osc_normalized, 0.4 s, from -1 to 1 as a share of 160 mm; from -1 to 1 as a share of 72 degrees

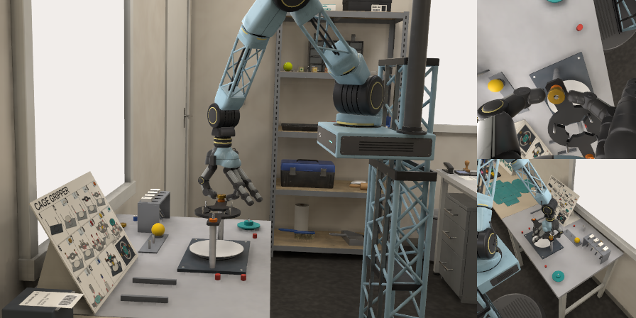R 517 78 159, 0 -1 -100, -85 52 -1, 37, tips 0 -31 158, 30 125 157, 0 29 160, -30 125 157. Base. Camera 515 1873 574, -3 -99 -15, -100 2 3

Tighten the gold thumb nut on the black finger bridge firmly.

[-0.004, 0.006, -0.002, -0.001, 0.000, 0.433, 0.52, 0.000, 0.000, 0.000, 0.000, 0.000, 0.000, 0.000, 0.000, 0.000, 0.000, 0.000, 0.000, 0.000, 0.000, 0.000]
